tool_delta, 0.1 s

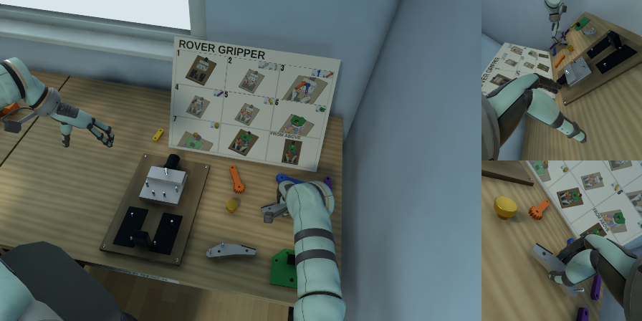R 132 764 468, -1 100 0, -9 0 100, 21, tips 13 22 104, 17 55 106, 3 56 105. L -337 646 561, 0 100 0, -100 0 -8, 81, tips 13 10 103, 18 -89 104, 3 -90 105. Base. Camera 785, 3 78 63, 100 -4 0

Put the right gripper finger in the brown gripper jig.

R519497475495494491485t502516496i499490497m500494498 L500500500t500500500i500500500m500500500 B500500500
